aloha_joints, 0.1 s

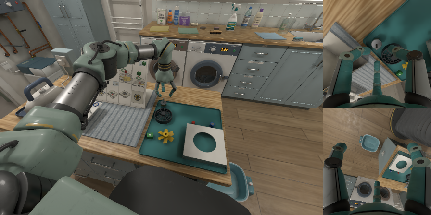R joints 132 66 -99 111 -119 143 82, 371 -366 336, 0 1 -100, 0 100 1, 142, tips 0 -82 147, 71 41 147, -71 41 147. L joints 97 25 -108 58 -106 97 -89, 637 232 103, -1 0 -100, 0 -100 0, 44, tips 0 37 147, 23 -13 147, -23 -13 147. Torso joints 354. Base. Head 22 45. Camera 101 28 563, 65 27 -71, 38 -93 0
[1.687, 0.443, -1.887, 1.006, -1.847, 1.686, -1.555, 0.31, 0.000, 0.037, 0.147, 0.023, -0.013, 0.147, -0.023, -0.013, 0.147, 2.300, 1.148, -1.734, 1.929, -2.077, 2.490, 1.437, 1.00, 0.000, -0.082, 0.147, 0.071, 0.041, 0.147, -0.071, 0.041, 0.147, 0.354, 0.000, 0.000, 0.000, 0.385, 0.787]

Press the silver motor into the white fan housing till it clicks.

[1.659, 0.443, -1.882, 1.004, -1.852, 1.655, -1.541, 0.19, 0.000, 0.024, 0.146, 0.017, -0.010, 0.146, -0.018, -0.010, 0.146, 2.317, 1.157, -1.754, 1.924, -2.093, 2.504, 1.409, 1.00, 0.000, -0.082, 0.147, 0.071, 0.041, 0.147, -0.071, 0.041, 0.147, 0.355, 0.000, 0.000, -0.001, 0.385, 0.787]
